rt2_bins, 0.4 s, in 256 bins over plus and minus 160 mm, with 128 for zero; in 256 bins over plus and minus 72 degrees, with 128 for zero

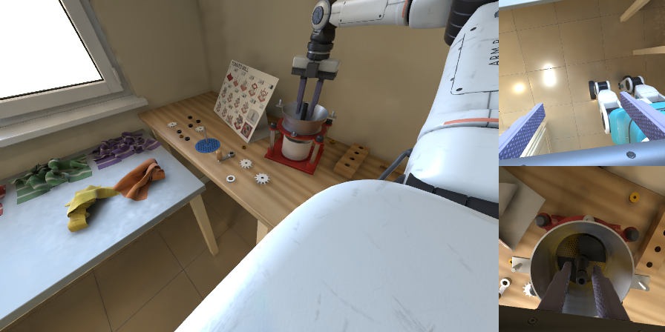R 387 -611 199, 0 0 -100, -97 -24 0, 36. L 257 271 308, 0 0 -100, 0 -100 0, 128. Base. Head -46 43. Camera 128 -59 466, 51 -52 -68, -72 -70 0

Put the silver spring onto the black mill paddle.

0 128 128 141 128 128 128 179 128 128 128 128 128 128 0 128 128 128 128 128
